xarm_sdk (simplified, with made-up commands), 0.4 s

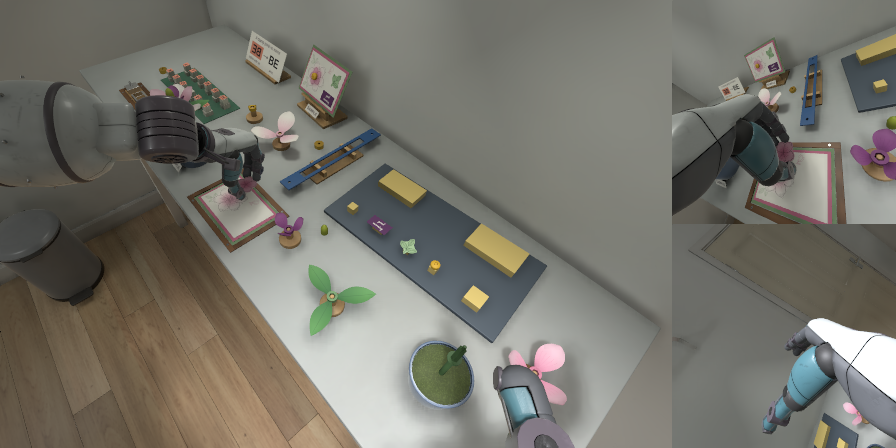R 705 39 1286, 70 71 7, 71 -71 2, 119, tips 21 -14 152, 30 130 154, 6 130 155. L 628 662 923, 1 2 -100, -72 -70 -2, 38, tips 22 -28 153, 30 -86 155, 6 -86 154. Camera 557 100 1473, 28 54 -79, 89 -45 1
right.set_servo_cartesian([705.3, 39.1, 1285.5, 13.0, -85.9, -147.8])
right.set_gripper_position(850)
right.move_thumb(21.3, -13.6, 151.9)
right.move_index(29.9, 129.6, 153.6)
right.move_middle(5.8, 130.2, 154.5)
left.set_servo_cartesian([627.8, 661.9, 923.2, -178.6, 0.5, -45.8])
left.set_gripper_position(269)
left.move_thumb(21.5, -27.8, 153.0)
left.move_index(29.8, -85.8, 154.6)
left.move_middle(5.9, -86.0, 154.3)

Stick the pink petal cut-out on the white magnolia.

right.set_servo_cartesian([705.7, 38.9, 1285.5, 12.7, -85.9, -147.6])
right.move_thumb(21.2, -13.5, 151.9)
left.set_servo_cartesian([592.2, 685.7, 909.2, -179.3, 0.3, -53.9])
left.set_gripper_position(163)
left.move_thumb(21.7, -31.0, 152.6)
left.move_index(29.6, -83.7, 153.8)
left.move_middle(6.0, -84.4, 153.9)
